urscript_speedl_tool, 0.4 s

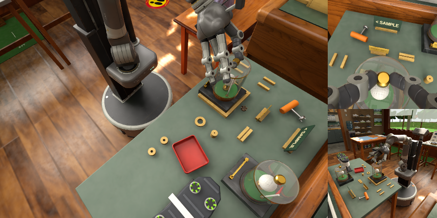R 187 434 405, 55 68 -48, -63 -4 -78, 15, tips 0 -19 175, 30 105 172, 0 19 177, -30 97 176. Base. Camera 1501, -7 88 48, 100 8 0

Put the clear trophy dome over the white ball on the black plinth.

speedl(in_tool([-0.013, -0.001, 0.014, -0.01, 0.01, -0.01]), a=5)
rq_move(255)
set_thumb([0.000, 0.000, 0.000])
set_index([0.000, 0.000, 0.000])
set_middle([0.000, 0.000, 0.000])
set_ring([0.000, 0.000, 0.000])
set_base([0.000, 0.000, 0.000])
